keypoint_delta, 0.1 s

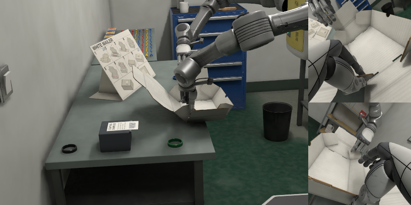R 116 569 1850, -3 95 -32, -10 -32 -94, 98, tips 9 -6 134, 25 107 136, 7 107 135, -11 108 131. L 110 639 1583, 1 100 6, -2 6 -100, 0, tips 17 -40 133, 21 -53 133, 7 -47 77, -11 -44 68. Base. Camera 1580, -2 35 94, 100 6 0

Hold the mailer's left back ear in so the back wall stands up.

R502498495499499497502504505t500502501i500500500m500501500r500500500 L511503515489500486485502486t505467484i504527483m500500498r500500498 B500500500
